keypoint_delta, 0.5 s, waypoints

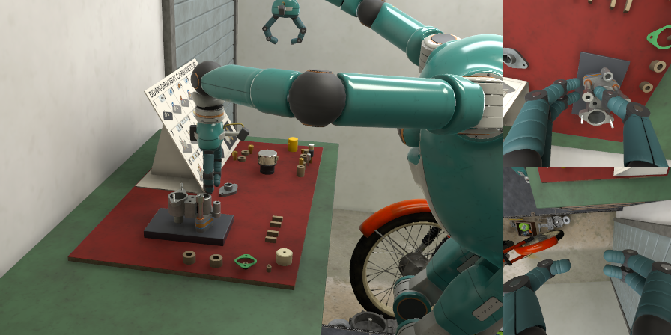R 112 312 1798, -1 100 0, -98 -1 18, 42, tips 0 -30 129, 12 29 130, -12 29 130. L -81 495 1083, 0 100 1, -3 1 -100, 19, tips 0 19 145, 12 -18 146, -12 -18 147. Base. Camera 610, 1 39 92, 100 -2 0

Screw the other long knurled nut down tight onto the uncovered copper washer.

R500500500495500501504500499t500500500i500500500m500500500 L500500500501501513500501487t500493500i500507500m500509500
